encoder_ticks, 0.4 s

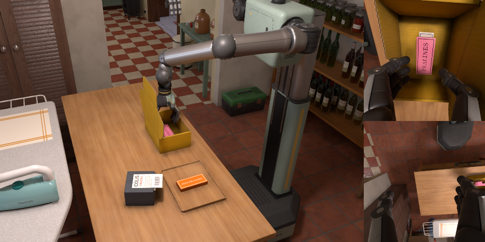R joints 4 140 -6 103 -76 49 14, 381 -521 471, 0 0 -100, 0 100 0, 126, tips 0 -75 145, 23 74 147, 0 74 147, -23 74 147. L joints 92 -2 -118 59 -66 16 -27, 606 -3 97, -1 0 -100, 100 -1 -1, 59, tips 0 39 145, 23 -38 147, 0 -38 147, -23 -38 147. Torso joints 815. Base. Camera 1057 1325 998, -31 -78 -54, -93 37 0
2098,3645,1985,3216,1178,2603,2209,126,0,-75,145,23,74,147,0,74,147,-23,74,147,3093,2022,706,2715,1292,2231,1741,59,0,39,145,23,-38,147,0,-38,147,-23,-38,147,815,0,0,2048

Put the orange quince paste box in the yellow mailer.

2098,3645,1985,3215,1178,2603,2209,126,0,-75,145,23,74,147,0,74,147,-23,74,147,3157,2168,699,2883,1303,2217,1609,64,0,42,145,23,-40,146,0,-40,147,-23,-40,147,815,0,0,2048
